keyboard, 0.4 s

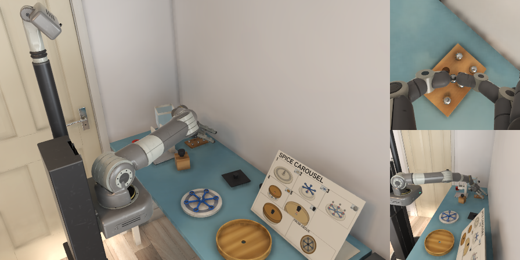R -47 1027 1830, 26 80 54, 94 -8 -33, 8, tips 0 -19 158, 30 113 167, 0 12 160, -30 112 167. Camera 1073, -3 47 88, 100 5 0

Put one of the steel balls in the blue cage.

> d22 r35 s79 i2 e6 l2 x8 index 0 -1 1 ring 0 -8 4
